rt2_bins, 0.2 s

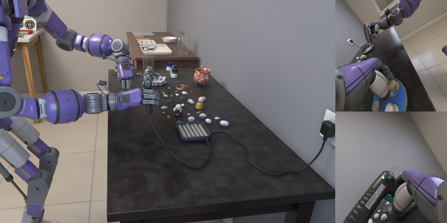R 558 -185 115, 88 38 -28, 47 -71 52, 25, tips 14 18 124, 21 61 125, 5 55 124, -12 60 121. L 455 155 20, 1 0 -100, -25 97 0, 17, tips 15 -30 124, 23 -63 126, 7 -61 125, -10 -43 55. Base. Camera 425 -1217 506, 16 91 -39, 99 -16 3

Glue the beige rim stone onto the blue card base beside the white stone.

0 134 98 123 147 133 117 231 128 128 128 128 128 128 128 128 128 128 128 128 128 128 128 128 128 128 250 128 128 128 128 128 128 128 128 128 128 128 128 128 128 128
